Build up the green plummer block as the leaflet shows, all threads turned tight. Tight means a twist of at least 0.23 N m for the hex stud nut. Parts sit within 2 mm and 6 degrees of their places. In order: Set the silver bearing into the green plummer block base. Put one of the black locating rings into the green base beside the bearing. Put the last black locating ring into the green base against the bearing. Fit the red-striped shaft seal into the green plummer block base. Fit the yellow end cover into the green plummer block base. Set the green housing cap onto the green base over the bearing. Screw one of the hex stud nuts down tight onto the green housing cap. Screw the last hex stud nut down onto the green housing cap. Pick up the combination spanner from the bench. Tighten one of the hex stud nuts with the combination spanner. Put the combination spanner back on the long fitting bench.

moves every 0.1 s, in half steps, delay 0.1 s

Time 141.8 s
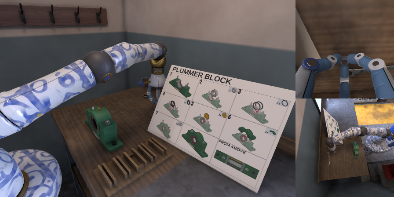C526 R511592439501600502491499600013t500486646i512507646m487507646e462533373

R485440495500448502500e497482493
R481438492500444500500
R474438489500438500500
R462440486500434500500
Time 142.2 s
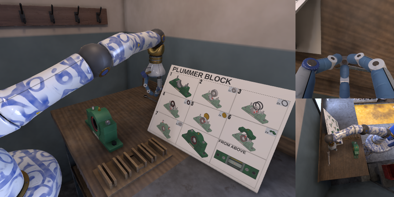C526 R507579438500600501452499588013t500486646i512507646m487507646e461528371

R441454478500426502500
R423472466500418502500
R410486459500414502500
R405494456500412502500e493438425
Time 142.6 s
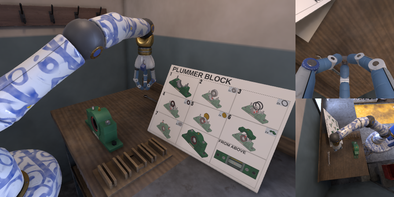C526 R493571432500600501412500547013t500486646i512507646m487507646e460512359

R400498457500410502500e492450431
R402500458500410502500e490460441
R404500458500410502500e488466447
R402498458500410502500e488472451
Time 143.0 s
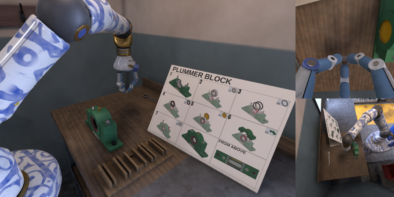C526 R472570423500600500402500481013t500486646i512507646m487507646e458500344

R404498458500410502500e491478455
R404500458500410502500e494484458
R412504462500418502500e500492467
R423510466500428502500
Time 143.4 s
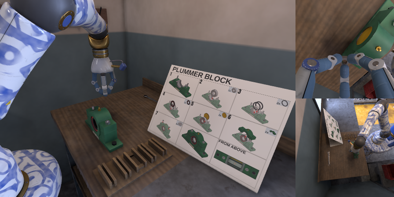C526 R452571413501600500435501424013t500486646i512507646m487507646e455494334

R444516476500450502500
R464518487500476502500
R483512494500490502500
hold
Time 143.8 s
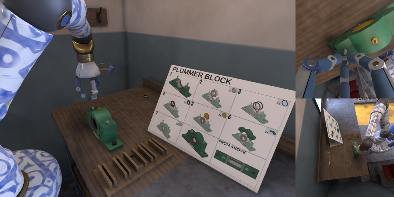C526 R441574409501600500462500408013t500486646i512507646m487507646e455494330

hold
R500500500500502502500
hold
hold
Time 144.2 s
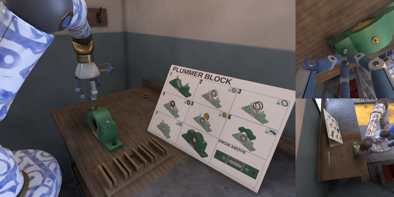C526 R441574409500600500462500408013t500486646i512507646m487507646e456494330

R502512500
R502526500
R502530498
R500526498
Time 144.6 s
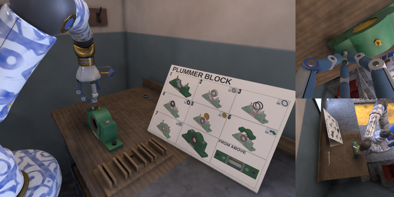C526 R441578409500600500462500408013t500486646i512507646m487507646e456495331

R500520498
R500514500
R500510500
R500508500
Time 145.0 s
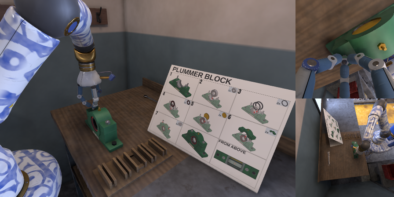C526 R441582409500600500462500408013t500486646i512507646m487507646e458496332

R500506500
hold
R500500500
hold
R500500500500508500500
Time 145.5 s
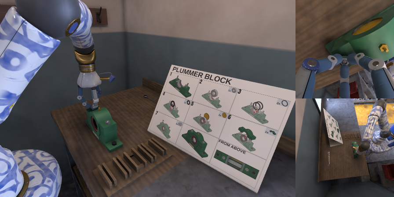C526 R441583408500600500462500408013t500486646i512507646m487507646e458497332

R500500500500548500500i495495497m506497497
R500500500500590500500
R500500500500610500500
R500500500500616500500
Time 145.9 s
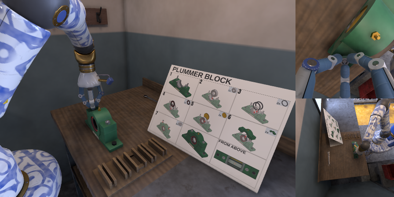C526 R441583408500600500425500434013t500486646i512506646m488508646e453493332

R500500500500616500500i493497497m505495497
R502500500498614500500
R502500500498614500500e459482512
R502502500500614500500
